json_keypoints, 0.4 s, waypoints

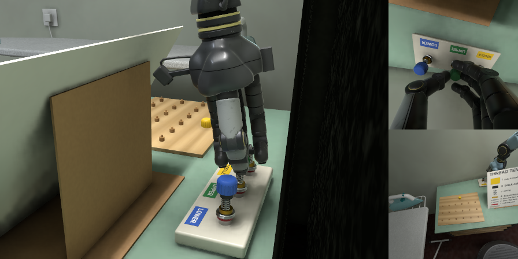R 795 -46 852, 21 1 -98, -6 100 0, 20, tips 0 -18 175, 30 6 174, 0 26 179, -30 6 174. Camera 843 -566 1077, -21 92 -34, 97 23 2
{"arm": {"points": [770.0, -48.0, 969.8, 796.1, -66.5, 852.4, 793.6, -26.2, 852.4], "thumb": [0.0, -17.8, 174.7], "index": [30.3, 5.8, 174.0], "middle": [0.0, 25.9, 179.2], "ring": [-30.3, 6.4, 174.1]}}

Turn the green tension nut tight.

{"arm": {"points": [770.3, -46.1, 972.9, 796.1, -66.1, 855.4, 793.5, -23.5, 855.4], "thumb": [0.0, -19.0, 174.9], "index": [30.3, 7.3, 174.0], "middle": [0.0, 26.9, 179.3], "ring": [-30.3, 7.9, 174.1]}}
